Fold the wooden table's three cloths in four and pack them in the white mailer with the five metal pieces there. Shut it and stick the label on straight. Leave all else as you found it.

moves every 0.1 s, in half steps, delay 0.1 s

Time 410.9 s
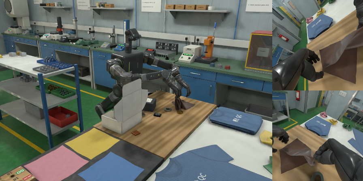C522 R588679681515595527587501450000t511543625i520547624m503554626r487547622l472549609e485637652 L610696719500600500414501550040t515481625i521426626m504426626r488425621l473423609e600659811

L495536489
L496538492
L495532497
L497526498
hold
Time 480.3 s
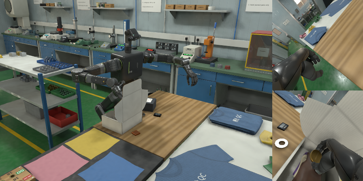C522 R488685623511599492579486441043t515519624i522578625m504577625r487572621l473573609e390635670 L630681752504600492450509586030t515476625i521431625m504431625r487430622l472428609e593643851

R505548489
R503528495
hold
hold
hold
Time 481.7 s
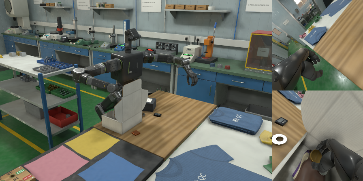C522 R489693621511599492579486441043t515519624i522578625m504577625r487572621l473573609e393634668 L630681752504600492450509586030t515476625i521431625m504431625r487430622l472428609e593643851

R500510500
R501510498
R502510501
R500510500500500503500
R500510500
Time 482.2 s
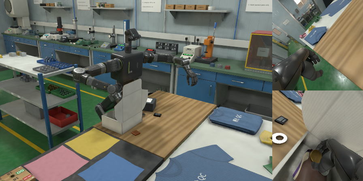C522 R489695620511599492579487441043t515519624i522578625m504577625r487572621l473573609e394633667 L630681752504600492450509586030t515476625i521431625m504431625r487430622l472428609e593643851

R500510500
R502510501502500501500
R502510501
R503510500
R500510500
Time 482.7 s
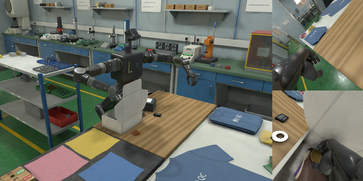C522 R489699620509599494580489440043t515519624i522578625m504577625r487572621l473573609e395633666 L630681752504600492450509586030t515476625i521431625m504431625r487430622l472428609e593643851

R500510500500500503500
R500510500
R500510500
R500512500502500501500
R500512500
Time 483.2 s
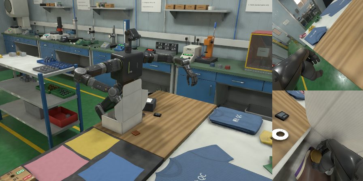C522 R489701620508599494580490440043t515519624i522578625m504577625r487572621l473573609e396633665 L630681752504600492450509586030t515476625i521431625m504431625r487430622l472428609e593643851

R500496500500500500500
Rt502529492i499482497m500490498r500498500l500498500
hold
hold
R502498501
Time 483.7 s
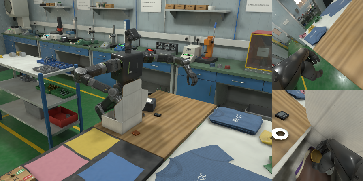C522 R489702620508600494580490440043t515519624i521578625m504578625r487570621l473572609e396633664 L630681752504600492450509586030t515476625i521431625m504431625r487430622l472428609e593643851

hold
Rt502525494i499484497m500491498
R502498501500498503500t501510498i500493499m500496499
Rt500499500i500501500m500501500
Rt500499500r500501500l500501500
Rt500499500i500502500m500502500r500503500l500503500
Rt500499500i500502500m500502500r500504500l500504500
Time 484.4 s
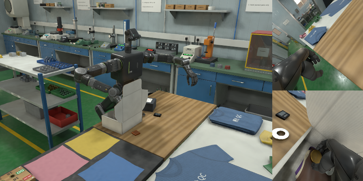C522 R489702620507600495580491441047t515516624i521579626m504579625r487570621l472572609e397633664 L630681752504600492450509586030t515476625i521431625m504431625r487430622l472428609e593643851

Rt500496500i500505500m500505500r500506500l500506500
Rt500492500i500506500m500506500r500511500l501509500
Rt500494500i500503500m500503500r500510500
Rt500497500i500499500l500505500
R500498500m501501500l499504500
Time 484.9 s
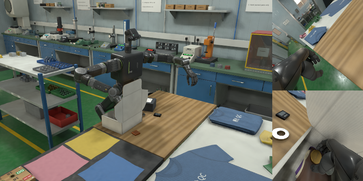C522 R489702620507600495580491441059t515510624i521585626m504583625r487582621l473582609e397633664 L630681752504600492450509586030t515476625i521431625m504431625r487430622l472428609e593643851

hold
Rl500502500
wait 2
R502480501
R499458502
R495434504
R488424506500502500500m500501499
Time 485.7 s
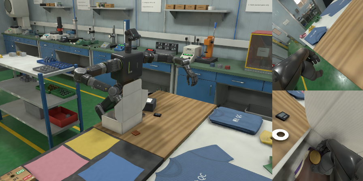C522 R489699620507600494580491441058t515510624i521583626m504584625r487584621l473586609e396633665 L630681752504600492450509586030t515476625i521431625m504431625r487430622l472428609e593643851

R479418510m499500500
R471420514
R463424518502502501500m500499500
R459432520502504501500
R462444520e472516534
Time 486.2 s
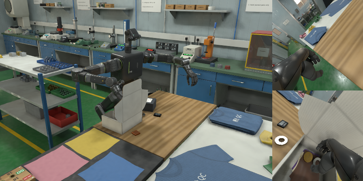C522 R484681623507600494579491440058t515510624i521583626m504584625r487584621l473586609e389634671 L630681752504600492450509586030t515476625i521431625m504431625r487430622l472428609e593643851

R467460516500502500500e478520528
R481478509
hold
hold
hold
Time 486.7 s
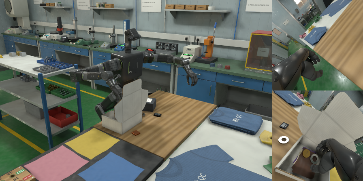C522 R477672626507600494578491438058t515510624i521583626m504583625r487584621l473586609e385637677 L630681752504600492450509586030t515476625i521431625m504431625r487430622l472428609e593643851

hold
hold
R500500500
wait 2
L500502503502508501500t500505500i500495500m500495500r500495500l500495500
L501502506500516503500t500510500i500489500m500490500r500489500l500490500
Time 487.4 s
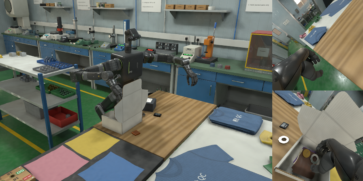C522 R477672626507600494578491439058t515510624i521583626m504583625r487584621l473586609e385637677 L630681752504600492450509586030t515476625i521431625m504431625r487430622l472428609e593643851

L504504508502524504500t500515500i500485500m500485500r500486500l500485500
L505506511501528506500t500516500i500484500m500484500r500485500l501488500
L505506511503532507500r500489500
L505506511503532507500l501498500
L503506509504532505500l500497499
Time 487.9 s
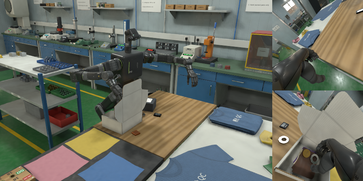C522 R477672626507600494578491439058t515510624i521583626m504583625r487584621l473586609e385637677 L631682754499600493470506595068t515494625i521411626m504411625r487411622l473411609e593643851

L503508509504532505500
L503508509504532505500
L505506511503532507500
L503506509503532507500
L502506511504532505500
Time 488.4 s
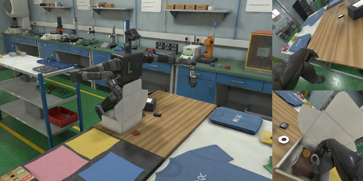C522 R477672626507600494578491439058t515510624i521583626m504583625r487584621l473586609e385637677 L631684756493600497496503600070t515496625i521411626m504411625r487410622l473410609e595645847

L503508509504532505500
L505506511504532505500
L501506508504526505500
L503504507502520504500
hold
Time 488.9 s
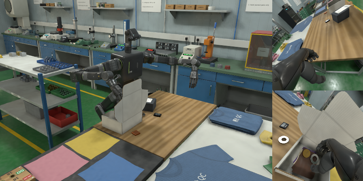C522 R477672626507600494578491439058t515510624i521583626m504583625r487584621l473586609e385637677 L632686759489599502520500598070t515496625i521411626m504411625r487410622l473410609e597647840

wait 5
L502500501
hold
hold
L500500500
hold
B500499499
